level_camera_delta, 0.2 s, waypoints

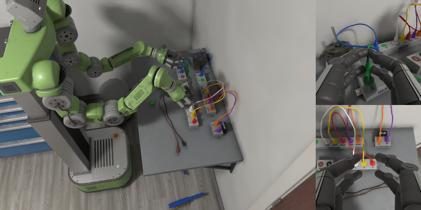R 93 1031 724, 57 82 8, 14 0 -99, 25, tips 18 -21 147, 18 20 147, -18 20 147, -18 -20 147. L 72 1164 1101, 93 21 -30, -31 4 -95, 0, tips 18 3 147, 18 -6 147, -18 -11 145, -18 11 145. Base. Camera 1246, -5 82 56, 100 6 0

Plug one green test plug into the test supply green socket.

R500500500500500500499i500500500m500500500r500500500 L499504500t500475484i500535477m500530483r500470483 B500500500
